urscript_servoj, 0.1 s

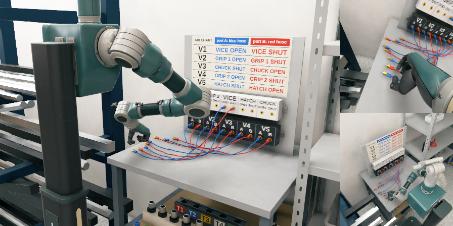R joints 53 17 -109 113 6 -87 129, 369 100 51, 6 28 -96, 97 -23 0, 11, tips 17 29 106, 17 66 108, 6 43 74, -10 40 66, -22 39 59. Torso joints 867. Base. Camera -649 -842 562, 78 57 -26, 59 -80 0
servoj([0.9313, 0.2993, -1.9034, 1.9636, 0.1023, -1.5239, 2.2507])
rq_move(226)
set_thumb([0.017, 0.029, 0.106])
set_index([0.017, 0.066, 0.108])
set_middle([0.006, 0.043, 0.074])
set_ring([-0.010, 0.040, 0.066])
set_little([-0.022, 0.039, 0.059])
set_torso([0.867])
set_base([0.000, 0.000, 0.0000])

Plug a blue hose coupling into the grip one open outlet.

servoj([0.8924, 0.2591, -1.9085, 1.8804, 0.0840, -1.5070, 2.2725])
rq_move(225)
set_thumb([0.017, 0.028, 0.106])
set_index([0.017, 0.066, 0.107])
set_middle([0.007, 0.043, 0.075])
set_little([-0.021, 0.039, 0.059])
set_base([0.000, 0.000, 0.0001])
